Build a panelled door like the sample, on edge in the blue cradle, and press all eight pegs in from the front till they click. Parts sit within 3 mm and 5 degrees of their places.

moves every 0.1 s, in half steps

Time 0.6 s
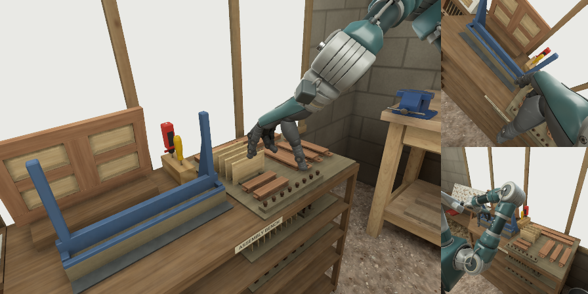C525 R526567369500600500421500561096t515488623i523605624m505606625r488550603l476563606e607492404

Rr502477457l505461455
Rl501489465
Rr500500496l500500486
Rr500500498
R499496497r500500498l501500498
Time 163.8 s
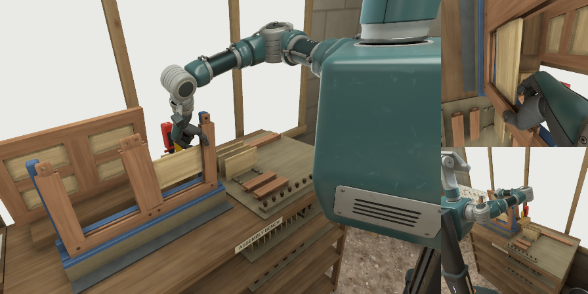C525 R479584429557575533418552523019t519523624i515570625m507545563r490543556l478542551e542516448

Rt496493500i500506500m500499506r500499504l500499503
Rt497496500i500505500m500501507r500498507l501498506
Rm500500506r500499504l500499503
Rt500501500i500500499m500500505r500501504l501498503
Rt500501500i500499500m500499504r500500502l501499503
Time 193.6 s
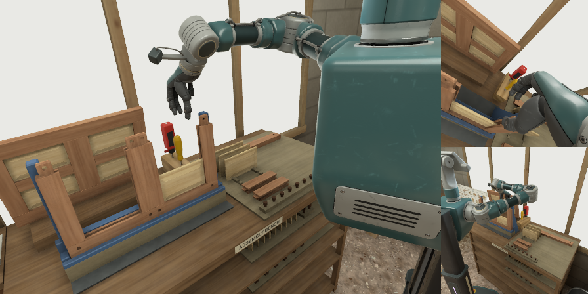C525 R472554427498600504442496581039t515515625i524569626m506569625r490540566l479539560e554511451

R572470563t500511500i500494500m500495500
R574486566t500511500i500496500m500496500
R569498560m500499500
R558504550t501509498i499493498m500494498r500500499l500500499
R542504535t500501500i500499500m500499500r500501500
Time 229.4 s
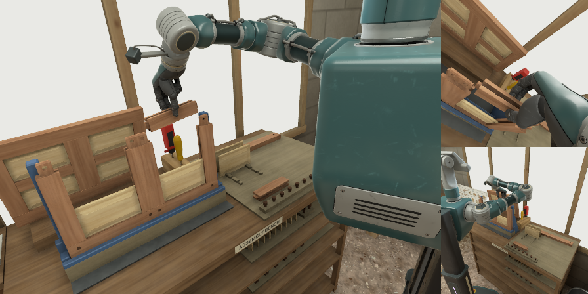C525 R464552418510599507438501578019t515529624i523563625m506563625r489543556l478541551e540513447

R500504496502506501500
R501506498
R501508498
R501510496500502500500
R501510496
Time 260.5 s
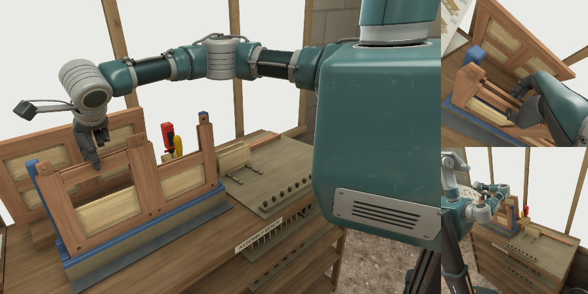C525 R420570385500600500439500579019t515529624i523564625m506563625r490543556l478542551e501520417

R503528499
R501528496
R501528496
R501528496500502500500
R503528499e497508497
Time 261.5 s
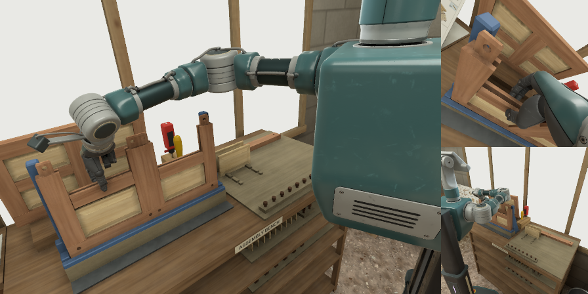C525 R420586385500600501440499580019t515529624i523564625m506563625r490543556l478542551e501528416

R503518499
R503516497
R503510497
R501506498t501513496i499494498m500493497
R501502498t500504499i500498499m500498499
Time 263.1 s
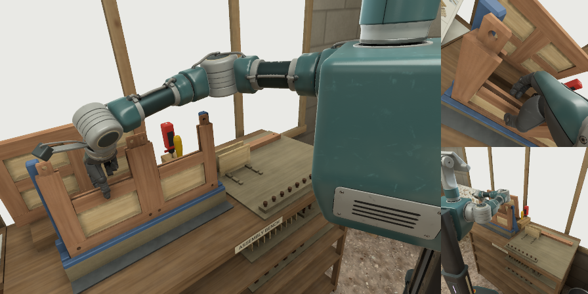C525 R420590386500600501440499580038t514521624i523573625m507574626r490540564l478540557e501530416

R501492496r500500502
R501484496
R501478498l501500501
R501476498
R501478496
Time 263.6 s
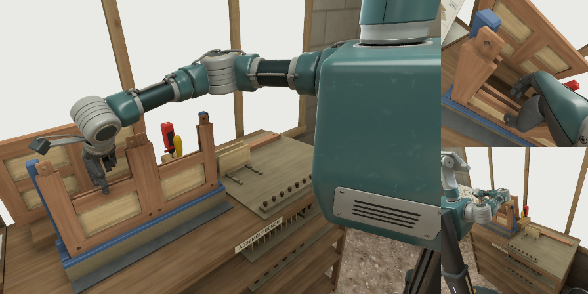C525 R420586386500600501440499580038t514521624i523573625m507574626r490540566l479539559e501528417

R501482496
hold
R501494498
hold
hold
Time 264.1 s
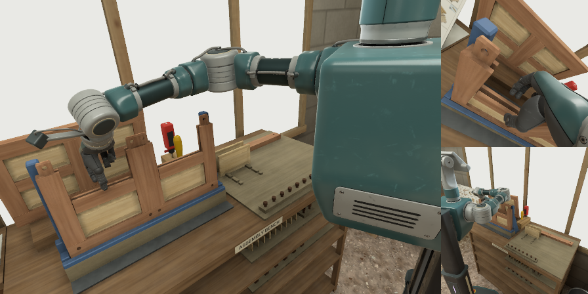C525 R420584386500600501440499580038t514521624i523573625m507574626r490540566l479540559e501527417

hold
hold
R501500496
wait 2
R498492510502500501500t501505500i500495500m500494499e503490503
R498482529t501510500i500490500
R502468558501500503500t500504500i500494500m500495500
R510460581503500503500t500503500i500496500m500496500
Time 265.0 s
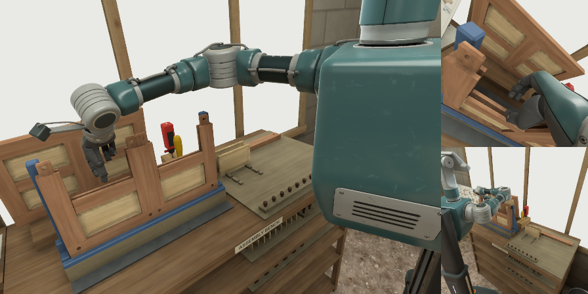C525 R419581390500600502440498580026t515527624i523566625m507569625r490540566l479540559e503525420

R527458598t500503500i500498500m500496500e552480560
R543464602504502501500t500502500i500499500m500499500e562478564
R558474601t500508498i500496499m500497499r500500498l500500499e575484569
R568480598501500503500t499500500i501500500m499500500r500500501l500499500e587494571
R576490594501500503500t500506498i500497499m500497499r500500499l500500499e593498567
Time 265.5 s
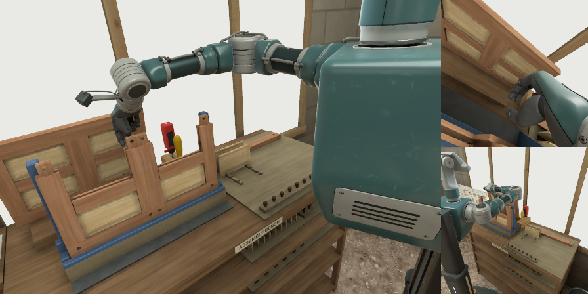C525 R431572419497600504441495580016t515532623i524562625m506564625r490540565l479539559e521520437

R580496590504500501500t500498501i500501501m500499501r500500501l500500501e597504560
R583504587t501503500i499499500m500498500e600508552
R586512583t501508498i499496499m500496499r500500498l500500498e601508544
R589518582t500498501i500501500m500501500r500500501l501500500e607510538
R590524579502500501500m500501501r500500501e610516531
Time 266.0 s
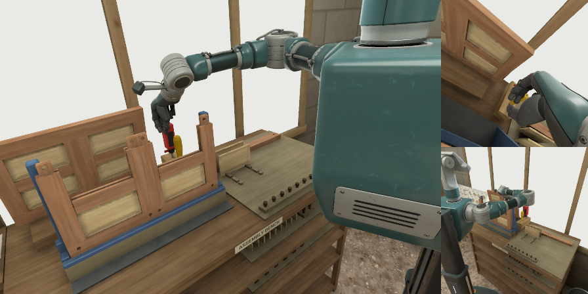C525 R454574443496600506441493580009t516537623i523560624m506561624r490540565l479539558e548522451

R591530577i501503501m500502501e607524523
R590536572l500500501e610520515
R589542570502502501500
R591548566
R589552565
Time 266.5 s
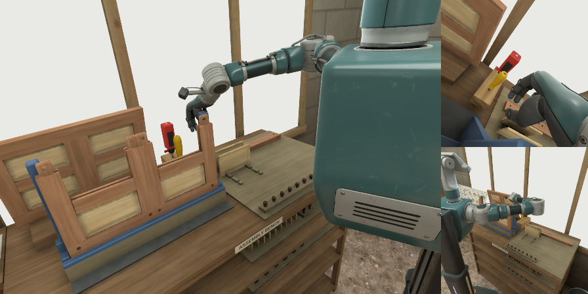C525 R477584463495600507441491580017t515531625i524563625m506563625r490540566l479539560e576527454

R588558563499500502500
R585564557
R584568555e572506484
R578568548
R569562543
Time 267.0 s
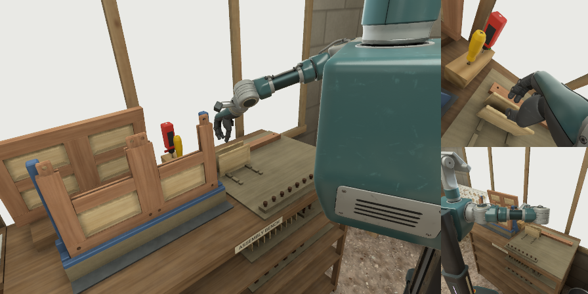C525 R500601479494600507441491580018t515531625i524563625m506563625r490540566l479539560e597531450

R553550530
R535532520
R516514508
hold
hold
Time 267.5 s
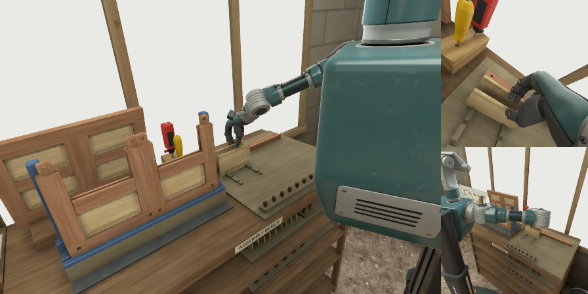C525 R508609484495600507441491580018t515531625i524563625m506563625r490540566l479539560e602532449

R500498496
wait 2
R501504496
R501510496
R501518498
R501524498
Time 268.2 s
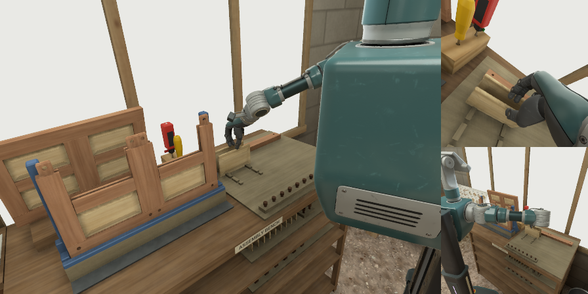C525 R508612484495600507441491580018t515531625i524563625m506563625r490540566l479539560e601532449

R501528496
R501526496
R499518497
R501512498
R501506498
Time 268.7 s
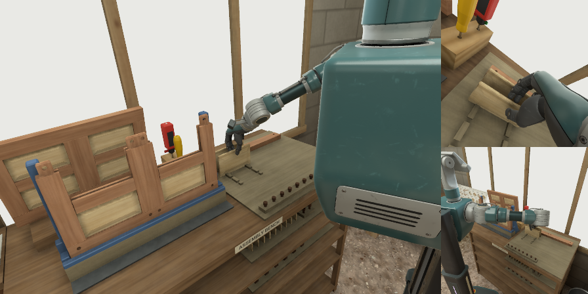C525 R508618484495600507441491580018t515531625i524563625m506563625r490540566l479539560e598533450

hold
R501498496
Rt500504500i500497500m500497500
Rt500506500i500495500m500495500
Rt500506500i500495500m500495500
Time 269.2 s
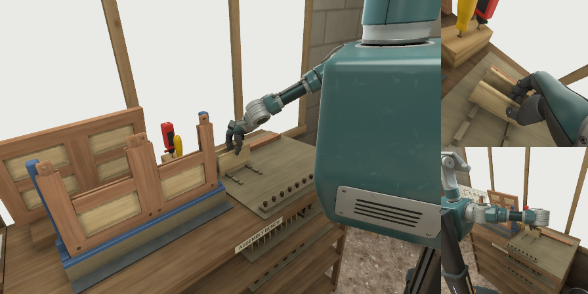C525 R508618484495600507441491580010t515535625i524560625m506560625r490540566l479539560e598533450

Rt500506500i500495500m500495500
Rt500505500i500495500m500495500
Rt500500499i500494500m500499500
Rt501508497i499497498m500497498r500500499l500500499
Rt502517494i498494497m499494496r500500497l500500497
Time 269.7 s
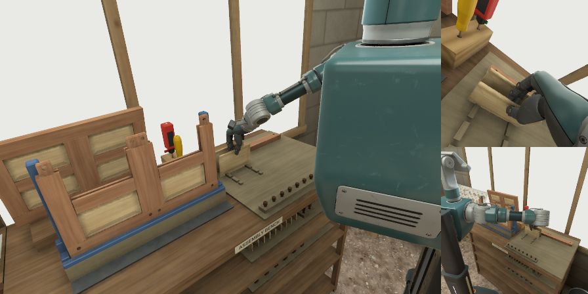C525 R508618484495600507441491580005t515536625i524556626m506556625r490540566l479539559e598533450

Rt502523491i498493496m499492495l501500497
Rt502521492i498491497m499491496r500500497
Ri498490496r500500497l501501498
R501490498r500500497l500500498
R501482498r500500497l500500498
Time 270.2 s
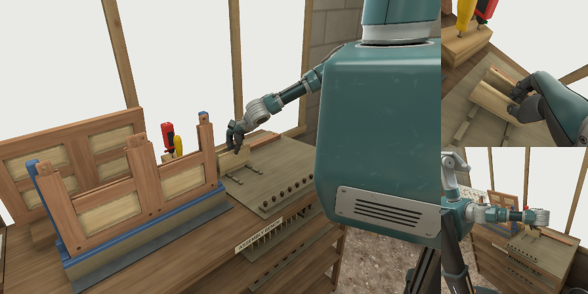C525 R508618484495600507441491580003t515538624i524556625m506557625r490540562l479540555e599533450

R499470497r500500497l500500498
R500462496
R500454496r500501497l500501498
R501452498
R501466498
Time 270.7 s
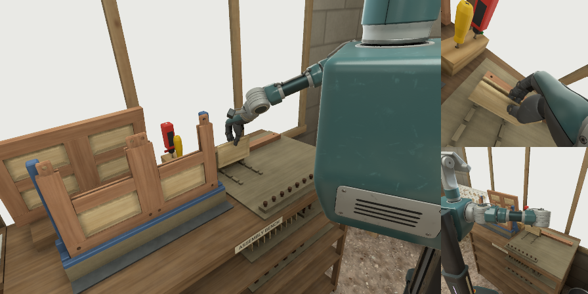C525 R508607484495600507441491580003t515538624i524556625m506556625r490541557l479541552e602532448

Rr499501499l500501499
hold
hold
R495482492r500501499l500501499
R487460482
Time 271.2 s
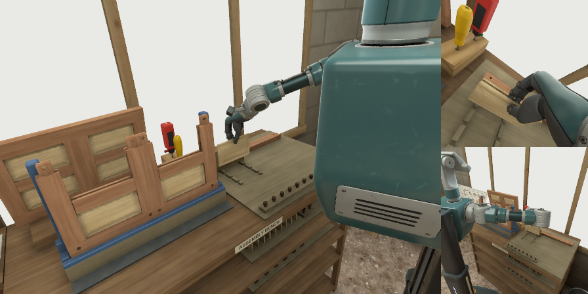C525 R508606484495600507441491580003t515538624i524556625m506556625r490542557l478542551e603531448

R476430472
R469408463
R460392457
R455388453
R453386448
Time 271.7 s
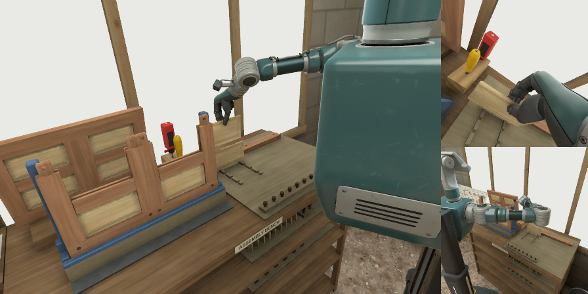C525 R497579474494600507441491580003t515538624i524556625m506556625r490542556l478542551e599529449

R454388446
R453390444e446466512
R450394441497500501500e440458512
R448396434
R446404428
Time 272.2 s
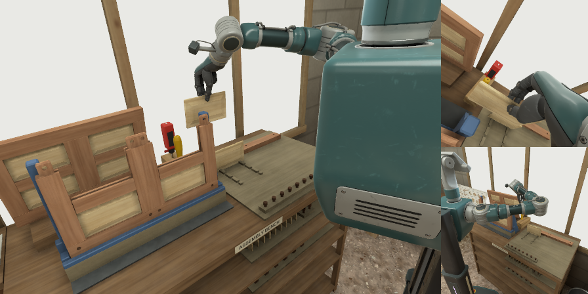C525 R484552458494600506441492580003t515538624i524556625m506556625r490542556l478542551e584521453

R444412421
R443422413497500501500
R445436401e414452489
R450450394e415452483
R458472388497500501500e420462481
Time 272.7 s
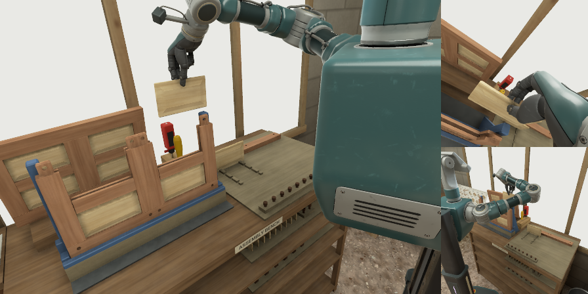C525 R470535434493600504441492581003t515538624i524556625m506556625r490542556l478542551e561508451

R465488393e427472479
R478498417
R487502444
R495502473
hold
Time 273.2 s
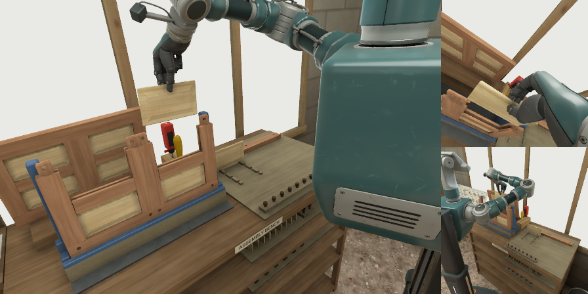C525 R465535418492600503441493581003t515538624i524556625m506556625r490542556l478542551e547504447

R501498496
hold
hold
hold
hold
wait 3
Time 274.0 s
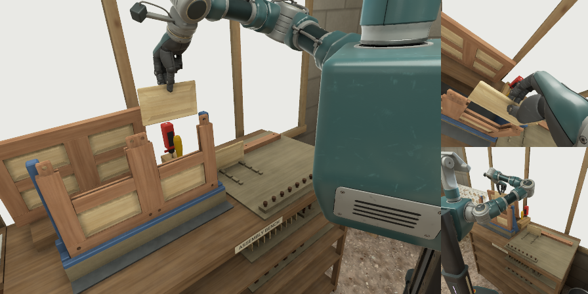C525 R465535418492600503441493581003t515538624i524556625m506556625r490542556l478542551e547504447

R504502495499502502500
R504506495
R503510497
R501510496502500501500
R503510497
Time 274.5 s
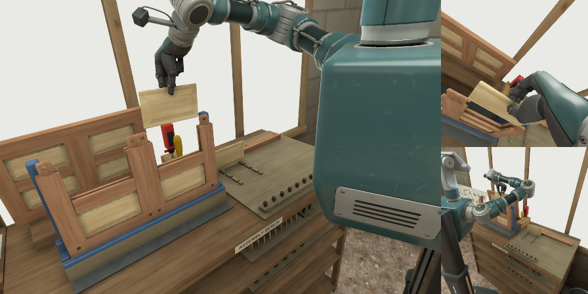C525 R465537418491600503442492581003t515538624i524556625m506556625r490542556l478542551e548505447

R504506500
R504504500501500498500
R501504496503500497500
R496506492504500495500
R495506492504500495500
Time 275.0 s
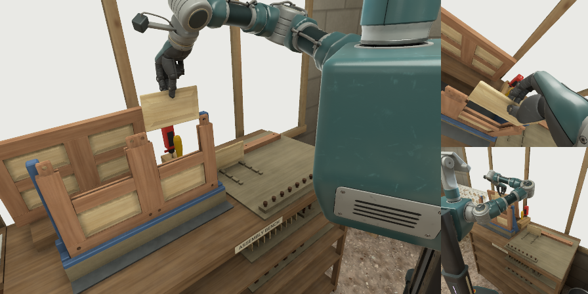C525 R465539418494600505442492581003t515538624i524556625m506556625r490542556l478542551e547505447

R496508494504500495500
R500510496
R500510496
R500508496t502519493m500490495r500501500
R500508496
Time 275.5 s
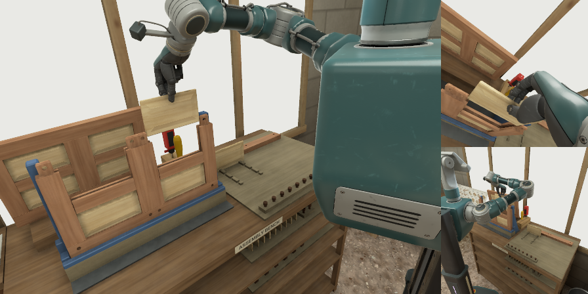C525 R465542418496600506442492581003t515538624i524556625m506556625r490543556l478542551e545506447

R501510496
R501506496
R501502496
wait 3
R501500498
R501502498499502497500
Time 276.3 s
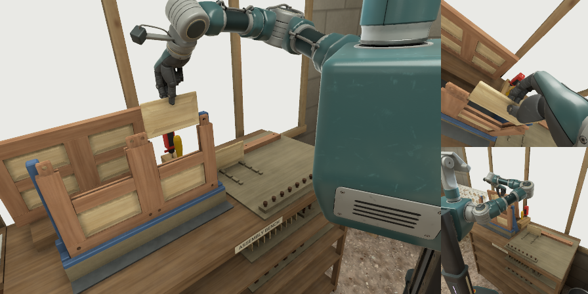C525 R465543418496600506442492581003t515538624i524556625m506556625r490543556l478542551e545507447

R501506498
R501506496
R501508496
R501508496
R501510496
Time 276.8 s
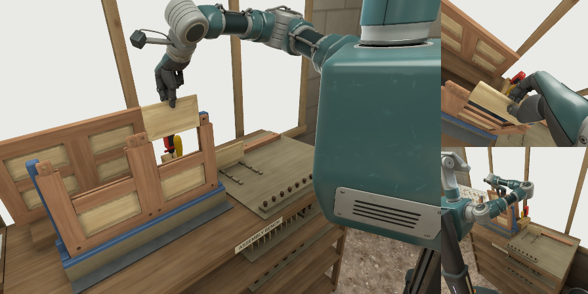C525 R465546418497600506442493582003t515538624i524556625m506556625r490543556l478542551e545508447

R501510496
R501510496e504500501
R501510496
R501510496
R501508496
